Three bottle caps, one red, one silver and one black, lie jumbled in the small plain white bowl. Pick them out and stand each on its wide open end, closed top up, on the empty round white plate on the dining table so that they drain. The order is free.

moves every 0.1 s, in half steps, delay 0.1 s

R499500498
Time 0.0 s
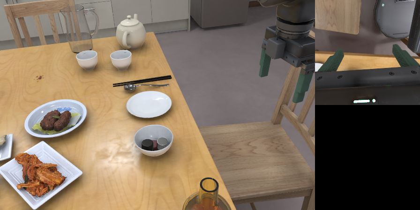C536 R565594389500600500532500405110e581485313

hold
hold
R500498497
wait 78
R482506499501504502460
R462516500501510502460
R440526499500516503460
R423532500501520504500
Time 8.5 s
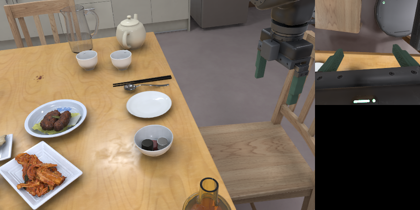C536 R561596389499600500528500404110e580486315

R413536500502522506460
R409538501501524507460
R407538502501524507475
R407538502501524507500
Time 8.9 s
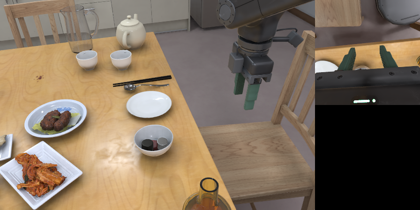C536 R542604390496600501512501401043e572487322

R409538501501524507500
R409538501501524507500
R409538501499524508500
R409538501499524508500
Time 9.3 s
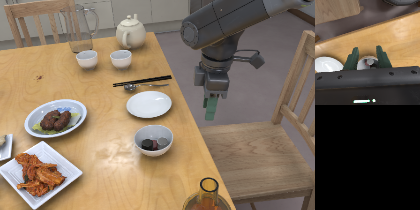C536 R522612391492600502493502400039e560491330

R412536501499524508500
R419534501501522507500
R436526500499516506500
R454518501499512506500
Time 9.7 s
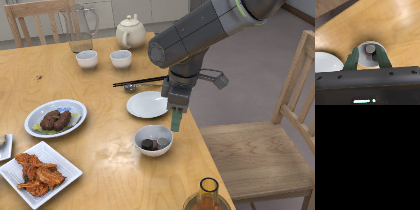C536 R502621391487599504475500403039e547497335

R477508500
hold
hold
hold
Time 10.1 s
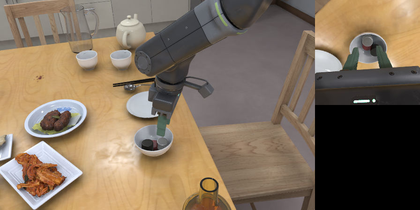C536 R496623392485599504470499405039e543500336

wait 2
R502498499
hold
R502498499
hold
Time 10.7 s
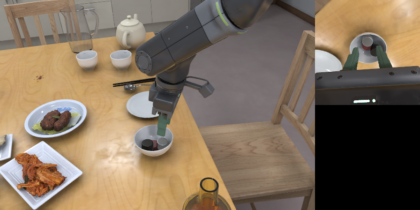C536 R496623392485599504470499405039e544499336

hold
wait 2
R499518498
R496538498500502500500
R492550499
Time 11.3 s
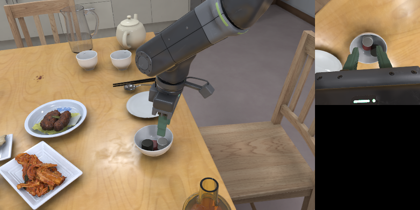C536 R496625392485599504470499405039e543500337

R493548501
R496538501
R497524500
R499512498
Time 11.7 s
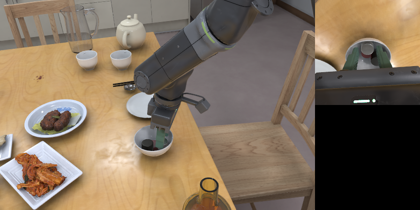C536 R494635392485599504469499405039e537505342

hold
hold
R502498499500500500489
hold
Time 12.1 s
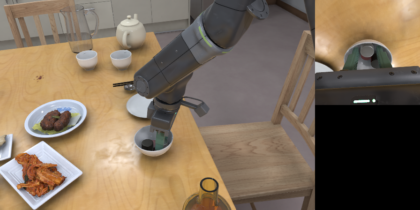C536 R494637392485599504470499405039e536506342

hold
hold
hold
hold
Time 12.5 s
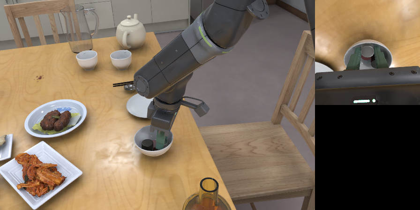C536 R494637392486599504470499405029e536506342

hold
hold
R502488499
R502474499
R500458500500498500500
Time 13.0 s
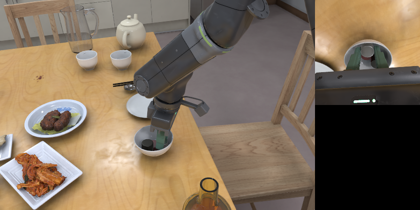C536 R494636392486599504470499405029e536505342

R499450506500494500500
R497456528502486499500
R493470552502476496500
R488486568502468496500
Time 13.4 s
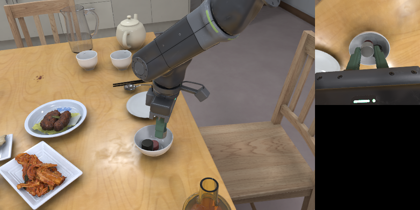C536 R494627395486599504475500403029e540502340

R486496575502464496500
R486502578502464496500
R487506577500464497500
R488510578502464499500
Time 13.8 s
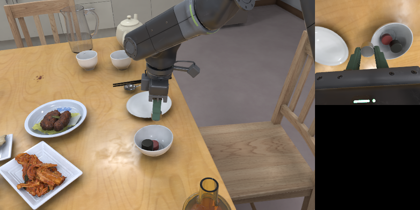C536 R491625411488599501501501400029e537509349

R486510578502462499500
R487512577502462499500
R487512577502464499500
R487512577500464497500
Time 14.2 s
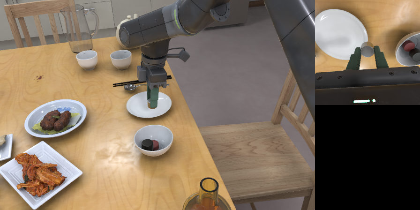C536 R488628429490599498530501404029e533520362

R487514577500464497500
R487518574502464499500
R488520568502466499500
R492524545500472500500
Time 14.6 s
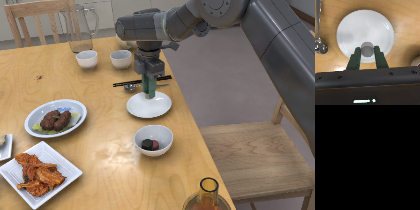C536 R485631446493600495555500416029e529535373

R498526520500480500500
R499516506501490502500
hold
hold
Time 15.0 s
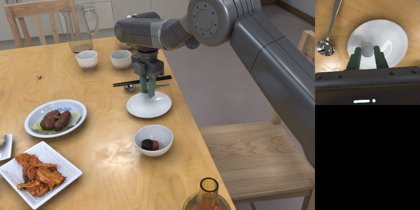C536 R483637453494600494568500426029e527545378

hold
hold
hold
hold
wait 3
